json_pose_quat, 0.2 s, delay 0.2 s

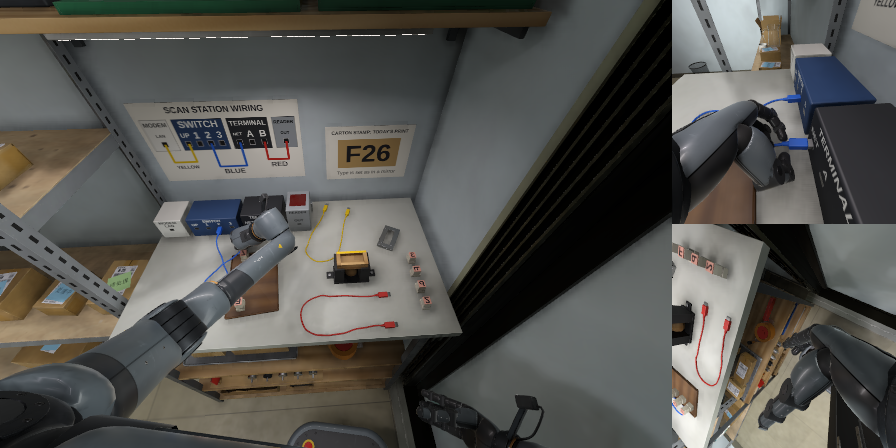R 226 -169 63, 23 94 -26, 33 -32 -89, 96, tips 17 -13 122, 29 106 123, 6 107 125, -18 107 121. L 653 360 31, 53 13 -84, 40 -91 10, 7, tips 17 -30 108, 25 -62 109, 6 -44 74, -13 -40 67. Base. Head 6 48. Camera 129 8 709, 67 7 -74, 10 -99 0
{"right": {"position": [0.226, -0.169, 0.063], "rotation": [0.578, -0.791, -0.066, -0.191], "gripper": 0.096, "thumb": [0.017, -0.013, 0.122], "index": [0.029, 0.106, 0.123], "middle": [0.006, 0.107, 0.125], "ring": [-0.018, 0.107, 0.121]}, "left": {"position": [0.653, 0.360, 0.031], "rotation": [0.007, -0.936, -0.209, -0.282], "gripper": 0.007, "thumb": [0.017, -0.030, 0.108], "index": [0.025, -0.062, 0.109], "middle": [0.006, -0.044, 0.074], "ring": [-0.013, -0.040, 0.067]}, "base": [0.000, 0.000, 0.000], "head": [0.103, 0.830]}

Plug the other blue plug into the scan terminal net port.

{"left": {"position": [0.650, 0.359, 0.031], "rotation": [0.004, -0.929, -0.208, -0.307], "thumb": [0.016, -0.030, 0.108], "ring": [-0.013, -0.040, 0.066]}}
